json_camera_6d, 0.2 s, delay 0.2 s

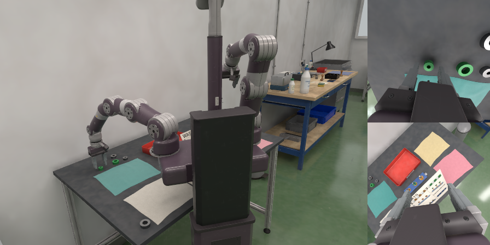R 222 -199 1375, -8 62 78, 98 -10 17, 94. L -491 246 1501, 4 94 34, 75 -25 61, 49. Base. Camera 761, -4 -94 -34
{"right": {"position": [0.222, -0.199, 1.375], "rotation": [-0.185, -0.782, 0.595, 0.980, -0.100, 0.174], "gripper": 0.094}, "left": {"position": [-0.491, 0.246, 1.501], "rotation": [-0.658, -0.231, 0.717, 0.752, -0.255, 0.608], "gripper": 0.049}, "base": [0.000, 0.000, 0.000]}

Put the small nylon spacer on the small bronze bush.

{"right": {"position": [0.222, -0.199, 1.375], "rotation": [-0.186, -0.782, 0.595, 0.980, -0.101, 0.173], "gripper": 0.094}, "left": {"position": [-0.490, 0.266, 1.509], "rotation": [-0.658, -0.233, 0.716, 0.752, -0.254, 0.608], "gripper": 0.049}, "base": [0.000, 0.000, 0.000]}
